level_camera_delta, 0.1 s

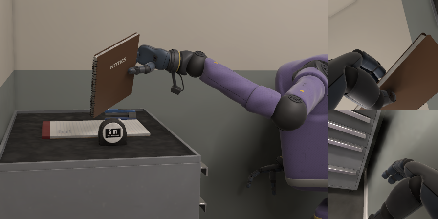R 401 616 1836, -28 91 -31, -95 -21 22, 83, tips 17 -11 104, 26 92 107, 7 92 107. L -96 101 1291, -66 20 -73, 72 46 -53, 7, tips 18 -22 106, 26 -44 107, 7 -44 107. Camera 1259, 0 16 99, 100 -2 0

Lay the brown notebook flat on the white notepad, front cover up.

R500500500 L489495506474498487493t503470489i500521486m500512493
